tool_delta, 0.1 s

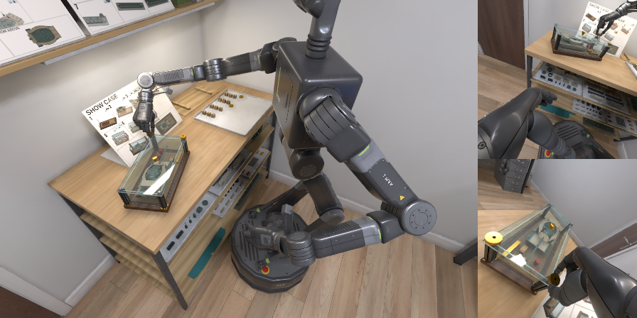R -396 675 859, -2 100 -4, -9 -4 -100, 12, tips 15 27 124, 15 63 125, 7 45 63, -10 43 56, -22 42 51. L 90 750 438, 14 66 74, 98 -21 1, 96, tips 15 12 123, 21 -106 124, 4 -106 125, -13 -107 122, -28 -104 102. Base. Camera 804, 0 70 71, 100 -1 0

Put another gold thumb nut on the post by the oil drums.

R500500500500500500506t497496500i503504500m500500503r500499503l500499502 L500500500 B500500500
